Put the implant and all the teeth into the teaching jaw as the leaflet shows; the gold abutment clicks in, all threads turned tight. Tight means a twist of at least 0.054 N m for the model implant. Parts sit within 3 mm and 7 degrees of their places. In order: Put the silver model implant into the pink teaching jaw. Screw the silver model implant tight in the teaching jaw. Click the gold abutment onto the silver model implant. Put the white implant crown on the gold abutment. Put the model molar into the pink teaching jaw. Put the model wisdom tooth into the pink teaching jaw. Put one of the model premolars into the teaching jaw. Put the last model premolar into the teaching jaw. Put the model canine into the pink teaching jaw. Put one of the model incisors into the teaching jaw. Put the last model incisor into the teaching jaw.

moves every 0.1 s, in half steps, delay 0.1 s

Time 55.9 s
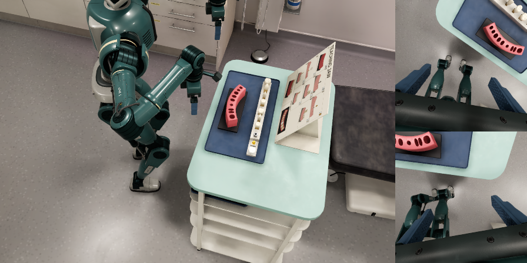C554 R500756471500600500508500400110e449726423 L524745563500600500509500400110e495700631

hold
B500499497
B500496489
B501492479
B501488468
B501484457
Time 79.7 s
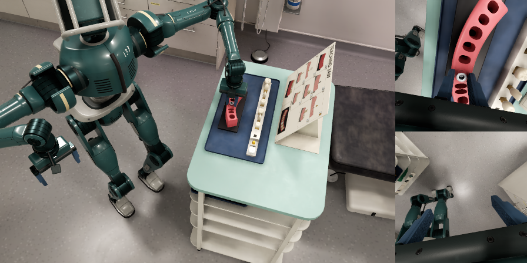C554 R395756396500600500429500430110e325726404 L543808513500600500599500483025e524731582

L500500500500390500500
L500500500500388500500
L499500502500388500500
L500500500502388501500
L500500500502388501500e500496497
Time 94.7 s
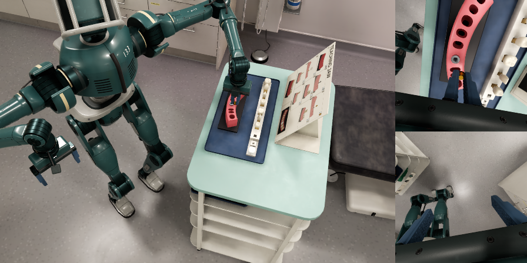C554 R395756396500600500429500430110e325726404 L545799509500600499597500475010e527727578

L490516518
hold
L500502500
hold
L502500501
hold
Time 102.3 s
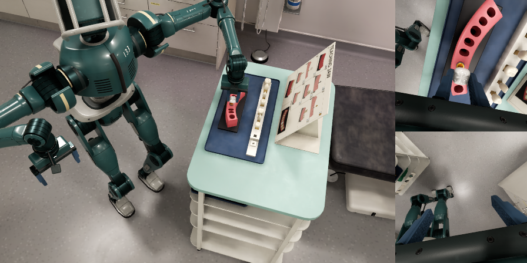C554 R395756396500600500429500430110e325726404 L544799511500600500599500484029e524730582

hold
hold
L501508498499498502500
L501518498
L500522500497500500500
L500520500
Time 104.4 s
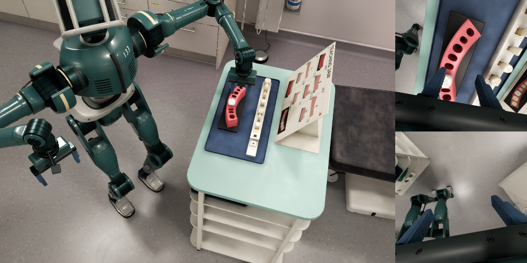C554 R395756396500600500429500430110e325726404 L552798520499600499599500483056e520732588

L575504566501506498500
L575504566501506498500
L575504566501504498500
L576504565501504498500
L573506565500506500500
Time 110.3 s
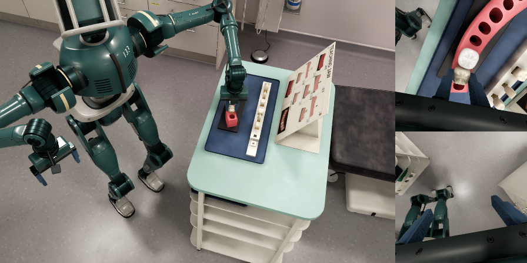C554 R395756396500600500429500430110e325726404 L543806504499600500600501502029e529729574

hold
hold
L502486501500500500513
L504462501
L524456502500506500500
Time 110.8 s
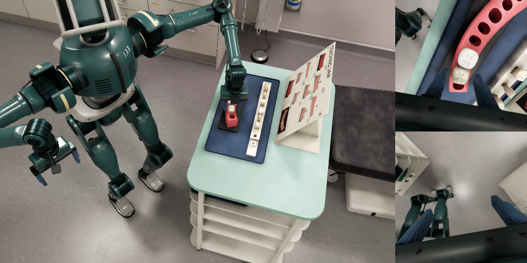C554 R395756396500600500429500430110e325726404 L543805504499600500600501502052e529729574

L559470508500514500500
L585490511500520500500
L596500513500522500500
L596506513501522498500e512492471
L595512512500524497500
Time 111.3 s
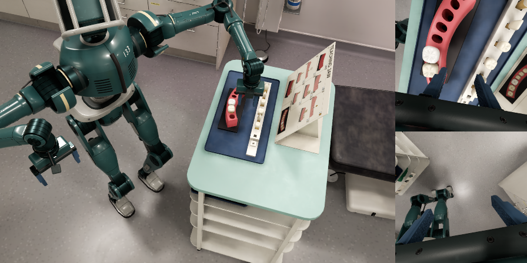C554 R395756396500600500429500430110e325726404 L559799506499600500599501489053e529728573

L579524509500520497500
L556544508500512500500
L531552503500506500500
L514548502
L504534501
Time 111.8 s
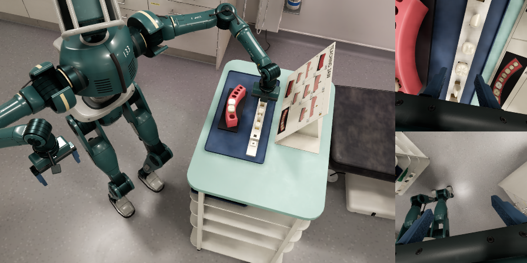C554 R395756396500600500429500430110e325726404 L577809508499600500597501475053e532730564

L500516500
hold
hold
L500500500
L500506500500500500488
L499514502500502500500
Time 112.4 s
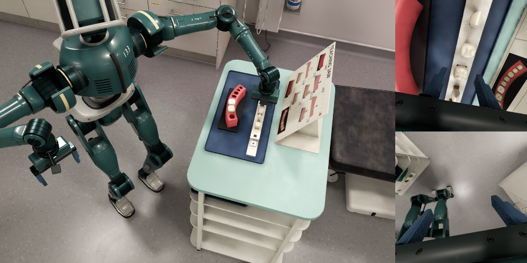C554 R395756396500600500429500430110e325726404 L577812508500600500597500475053e533731563

L497516500500502500460
L498510499500500500460
L500502500500500500467
hold
hold
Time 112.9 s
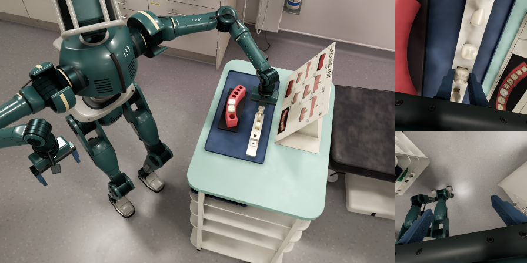C554 R395756396500600500429500430110e325726404 L577814508500600500597500474026e533732562

hold
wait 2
L500472500
L500440500
L500416500
L496410499501498498500e492472519
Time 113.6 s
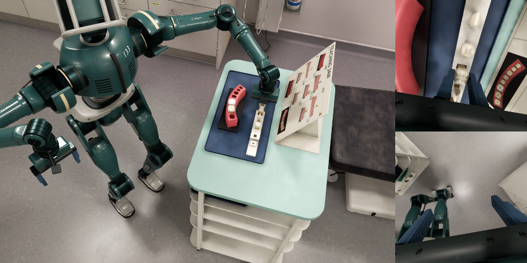C554 R395756396500600500429500430110e325726404 L577808509500600500597500474026e532730564

L478416492501492498500e493468515
L456434484500484500500e493476515
L430460475500474500500
L411484466500468500500
L402496464500464503500
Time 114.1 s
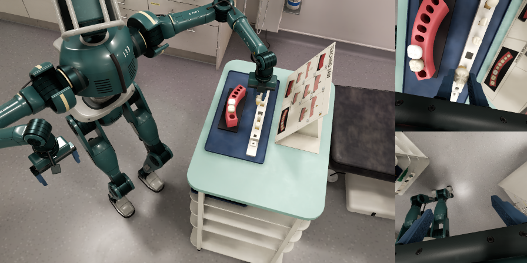C554 R395756396500600500429500430110e325726404 L568790505501600500599499485026e530724569

L402502464499462502500
L415514467499468502500
L434526476499476502500
L462538486499486502500
L485542496
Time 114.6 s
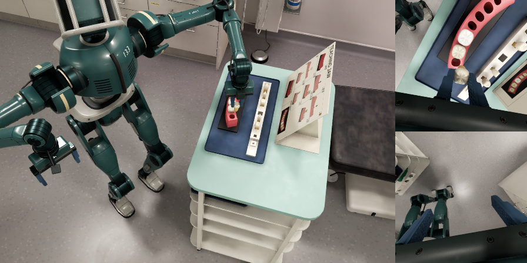C554 R395756396500600500429500430110e325726404 L545792497501600500599499514026e530724569

L498530499
hold
hold
hold
L500518500502500501500
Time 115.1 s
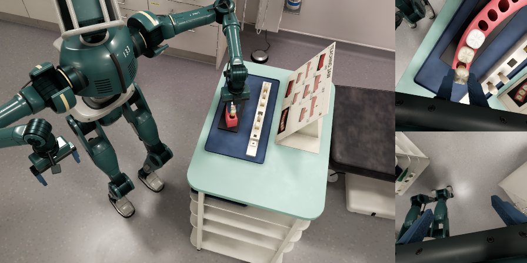C554 R395756396500600500429500430110e325726404 L543798496500600500599500517026e531726568

L500534500503500503500
L500542500e505502488
L500536500
L500522500
hold
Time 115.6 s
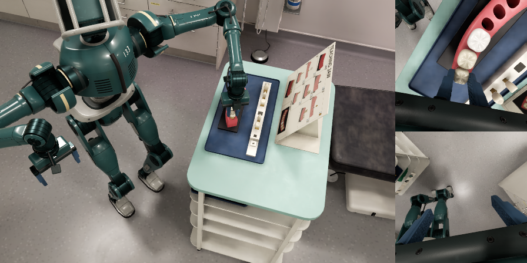C554 R395756396500600500429500430110e325726404 L543806496499600501599500517026e532727565

hold
hold
L500504500500500500511
hold
hold
hold
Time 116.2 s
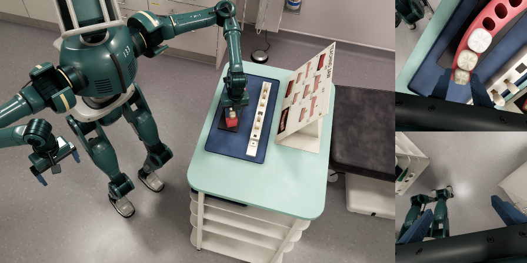C554 R395756396500600500429500430110e325726404 L543807496499600501599500517036e532727565

L500486500500500500512
L503464500
L517456496500506500500
L539470488500518500500
L558486481500526500500
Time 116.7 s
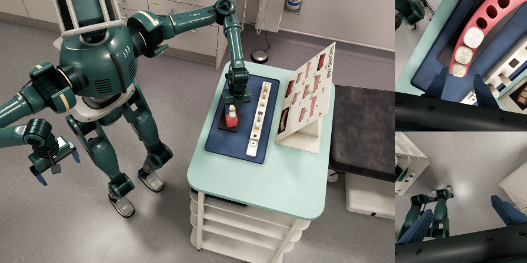C554 R395756396500600500429500430110e325726404 L546800495500600501599500513049e532726566

L569498477500532500500
L573502476500534500500
L575506477498534499500
L569512477498530499500
L555526481498524499500
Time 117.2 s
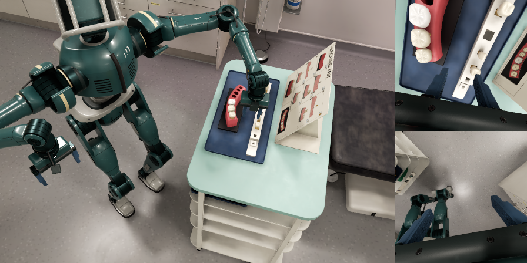C554 R395756396500600500429500430110e325726404 L563800490500600501599501487049e534726556

L536536489500518500500e504510467
L519540496
L507532498
hold
hold
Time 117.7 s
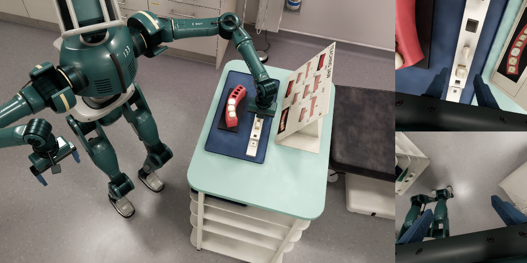C554 R395756396500600500429500430110e325726404 L571808487499600501597501474049e535729548

hold
hold
L502514501498500499488
L502526501498500499460
L500522500498500499460
L498508499500500500460
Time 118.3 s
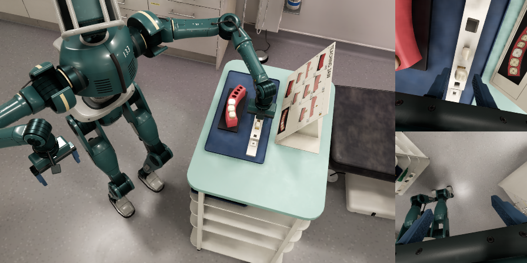C554 R395756396500600500429500430110e325726404 L571810487500600500597500474044e535731548

hold
hold
hold
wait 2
L500474500
L500448500
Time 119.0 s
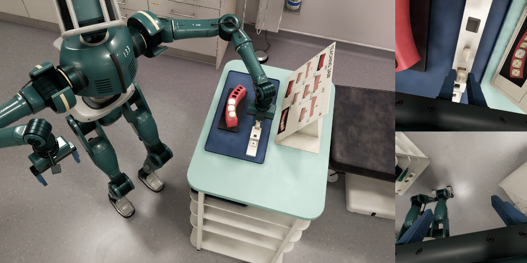C554 R395756396500600500429500430110e325726404 L571812487500600500597500474022e536731548

L502424501
L497416503
L489416517
L476428532500500500500
L459452554e483482570
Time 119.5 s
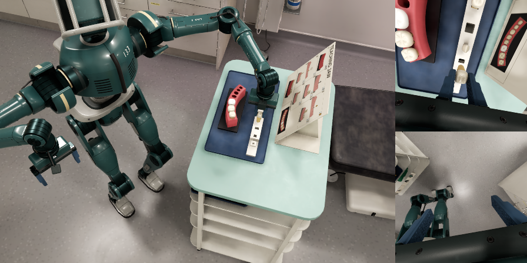C554 R395756396500600500429500430110e325726404 L570793489500600500597500474022e534725553

L446478570500502500500
L440494577
L437500578502502501500
L437500578502502501500
L441502576502502501500
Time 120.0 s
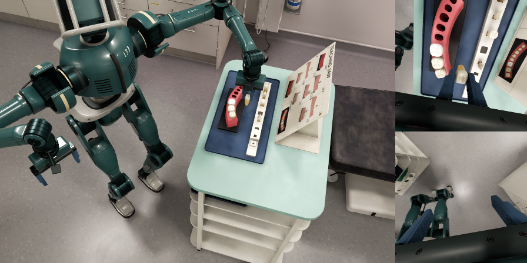C554 R395756396500600500429500430110e325726404 L556787506501600499596499473022e528725575

L451516564502502501500
L464532546
L481540523
L494540508
L499526502
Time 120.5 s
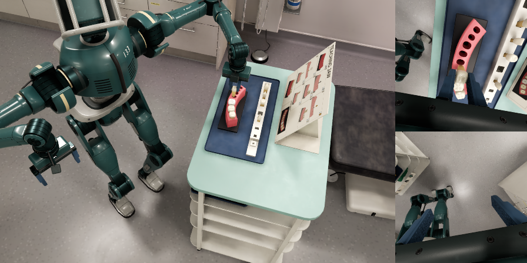C554 R395756396500600500429500430110e325726404 L545792520500600500596500472022e519732590

L500510500
hold
hold
L501514498499502502500
L501530498
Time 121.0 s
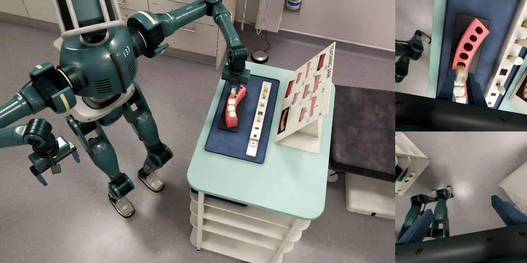C554 R395756396500600500429500430110e325726404 L545796520500600500596500471022e519733590

L501536498
L501536498
L498534499
L498530499
L500518500
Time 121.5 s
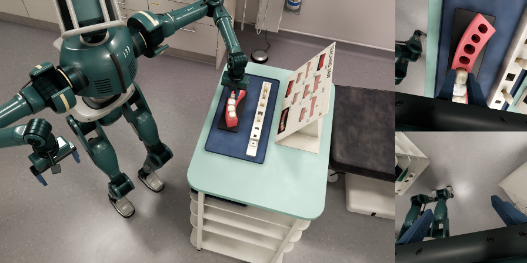C554 R395756396500600500429500430110e325726404 L545804520499600500596500471022e520733589

hold
hold
L500502500500500500511
hold
hold
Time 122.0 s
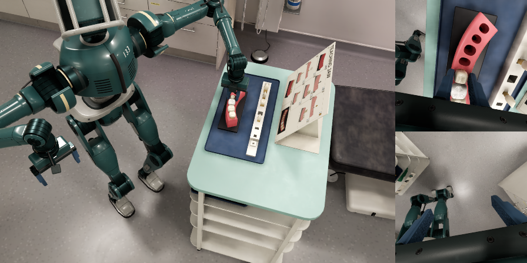C554 R395756396500600500429500430110e325726404 L545806520500600500596500471027e520733588

hold
L502484501500500500516
L507456501
L531450500
L574470500500498500500
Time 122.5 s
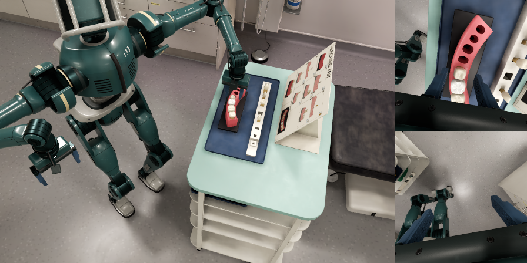C554 R395756396500600500429500430110e325726404 L546803520500600500596500471049e520733589

L602494500e526480460
L612504501500496500500e530474449
L608512500e532484446
L598522502e531494442
L570536501501498498500
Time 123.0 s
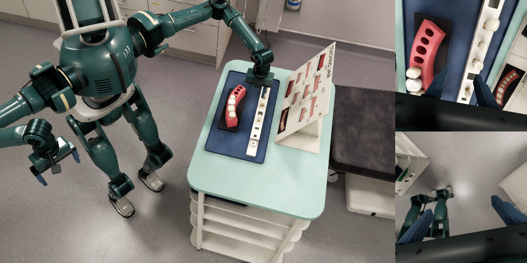C554 R395756396500600500429500430110e325726404 L572800520499600499596500473049e526729579

L540546500
L514540499
L504522501
hold
hold
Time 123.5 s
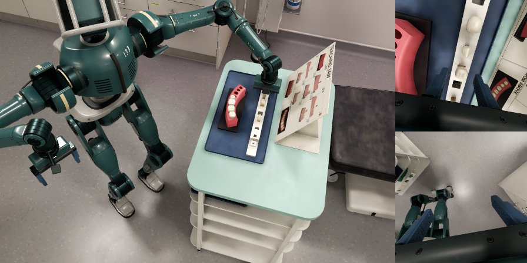C554 R395756396500600500429500430110e325726404 L580808520500600500597500474049e530730571

hold
L498514499500500500488
L498524499500500500460
L500520500500500500460
L500508500500500500461
hold
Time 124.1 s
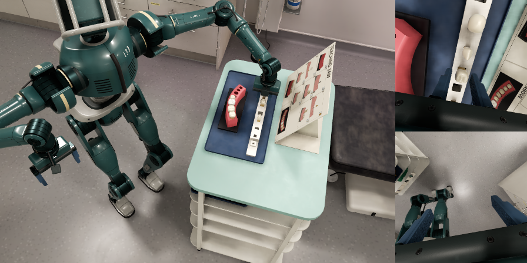C554 R395756396500600500429500430110e325726404 L580812520500600500597500474035e530731570

hold
hold
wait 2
L500474500
L500444500
L501420498
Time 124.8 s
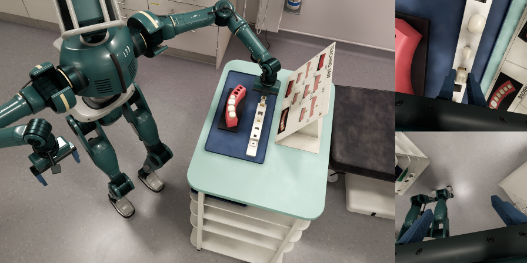C554 R395756396500600500429500430110e325726404 L580812520500600500597500474022e530730570

L496412502
L479414503500502500500
L455426509502504501500
L429454513502508501500
L409480515500512500500
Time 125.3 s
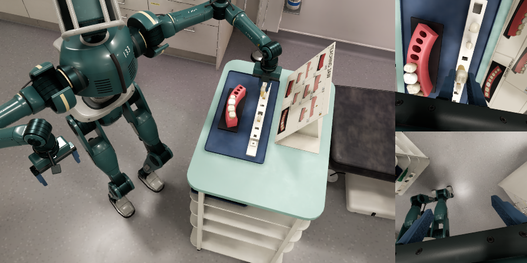C554 R395756396500600500429500430110e325726404 L575789521500600500596500473022e527727578

L399496517500514500500
L402502517499512502500
L417516514500510503500
L438530508500508503500
L465542504
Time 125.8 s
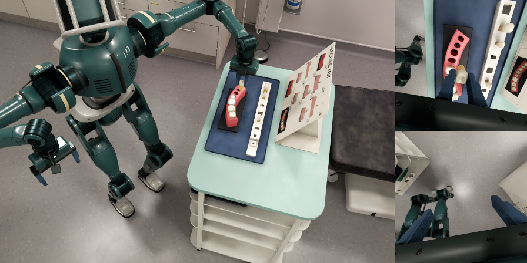C554 R395756396500600500429500430110e325726404 L551787525501600499593499462022e518733592

L487542502
L496528502
L500510500
hold
hold
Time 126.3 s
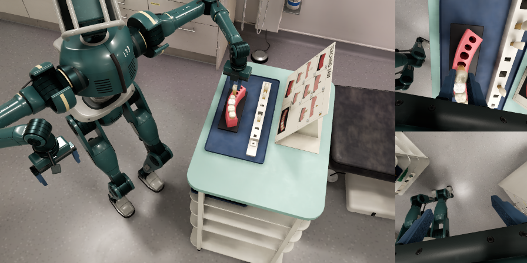C554 R395756396500600500429500430110e325726404 L547795525500600500592500461022e516734594

L501514498
L501530498
L500538500
L500536500
L500534500
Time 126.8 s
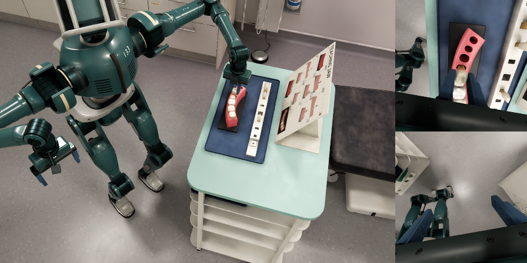C554 R395756396500600500429500430110e325726404 L547801525500600500592500461022e517734593

L500532500
L500518500
L500506500
hold
hold
L500502500502502501511
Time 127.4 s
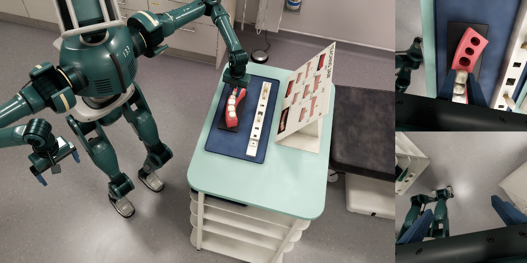C554 R395756396500600500429500430110e325726404 L547806525500600500592500461022e517734592

hold
hold
L500500500
L500486500500498500515
L504460501
